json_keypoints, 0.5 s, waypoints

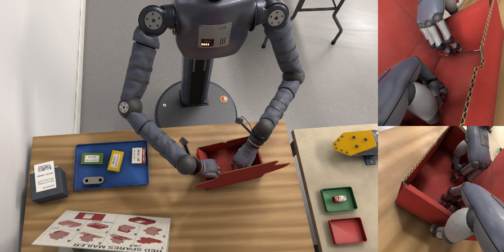R 539 -76 32, 0 -7 -100, -12 99 -7, 40, tips 15 24 124, 21 80 125, 4 80 126, -12 78 121, -28 70 109. L 530 57 15, 17 -17 -97, -70 68 -24, 0, tips 21 -44 81, 17 -48 125, 6 -43 75, -10 -40 66, -22 -39 60. Base. Camera 923 -246 1383, -40 9 -91, 14 99 4
{"right": {"points": [539.1, -67.2, 152.0, 542.6, -105.8, 34.5, 535.6, -45.9, 30.2], "thumb": [14.8, 24.5, 124.2], "index": [20.6, 79.8, 125.3], "middle": [3.6, 80.1, 125.7], "ring": [-12.4, 77.9, 121.5], "little": [-28.0, 69.8, 109.1]}, "left": {"points": [510.1, 76.9, 131.6, 523.2, 63.4, 12.6, 537.1, 49.9, 17.4], "thumb": [21.4, -43.8, 80.5], "index": [17.2, -47.8, 124.5], "middle": [6.1, -43.2, 74.6], "ring": [-10.0, -40.1, 65.9], "little": [-22.3, -38.8, 60.0]}, "base": [0.0, 0.0, 0.000]}

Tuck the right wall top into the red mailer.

{"right": {"points": [543.5, -83.3, 152.8, 546.8, -110.7, 32.9, 535.8, -56.8, 32.9], "thumb": [15.0, 29.2, 124.2], "index": [21.6, 80.0, 125.3], "middle": [3.6, 79.3, 125.6], "ring": [-12.4, 77.7, 121.9], "little": [-27.9, 70.3, 109.0]}, "left": {"points": [513.5, 74.6, 112.1, 524.0, 63.6, -7.4, 538.0, 50.0, -3.2], "thumb": [20.9, -44.5, 79.9], "index": [13.3, -70.2, 128.3], "middle": [6.1, -43.2, 74.5], "ring": [-10.0, -40.1, 65.8], "little": [-21.5, -38.6, 59.5]}}
